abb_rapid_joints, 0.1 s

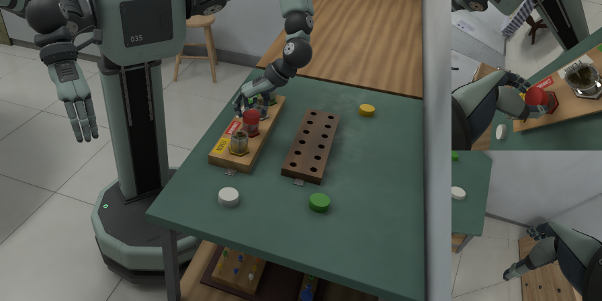R joints 152 51 46 117 62 -4 -29, 493 -264 231, 0 0 -100, 100 0 0, 81, tips 13 -10 103, 18 89 104, 3 90 105, -11 90 102. L joints 135 23 13 102 -9 -56 -117, 429 165 95, 0 0 -100, 52 86 0, 50, tips 22 -7 104, 19 -72 105, 2 -69 105, -9 -36 49. Torso joints 667. Base. Camera 1187 -352 667, -68 40 -61, 49 87 3
T_ROB_R: MoveAbsJ [152.2,50.6,46.0,116.6,61.7,-3.8,-29.1], vmax, fine, tool0;
T_ROB_R: g_MoveTo 80.6;
T_ROB_R: Set_thumb [12.5,-10.3,103.3];
T_ROB_R: Set_index [17.8,89.0,104.3];
T_ROB_R: Set_middle [3.3,89.6,105.3];
T_ROB_R: Set_ring [-10.6,89.9,102.2];
T_ROB_L: MoveAbsJ [134.8,23.3,12.9,101.5,-8.5,-55.6,-117.4], vmax, fine, tool0;
T_ROB_L: g_MoveTo 50.4;
T_ROB_L: Set_thumb [22.3,-7.4,104.4];
T_ROB_L: Set_index [18.8,-72.1,105.4];
T_ROB_L: Set_middle [2.2,-68.7,105.1];
T_ROB_L: Set_ring [-8.6,-35.5,48.5];
Set_torso [667.2];
Set_base [0.0,0.0,0.0];

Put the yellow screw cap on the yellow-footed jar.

T_ROB_R: MoveAbsJ [152.1,50.5,46.0,116.8,61.7,-3.6,-28.9], vmax, fine, tool0;
T_ROB_L: MoveAbsJ [138.4,28.2,11.5,103.4,-5.9,-54.1,-114.3], vmax, fine, tool0;
T_ROB_L: g_MoveTo 65.5;
T_ROB_L: Set_thumb [14.3,-0.4,104.4];
T_ROB_L: Set_index [19.5,-79.3,105.4];
T_ROB_L: Set_middle [5.2,-77.7,105.1];
T_ROB_L: Set_ring [-8.6,-34.5,53.5];
Set_torso [668.3];
Set_base [0.2,-0.2,0.0];
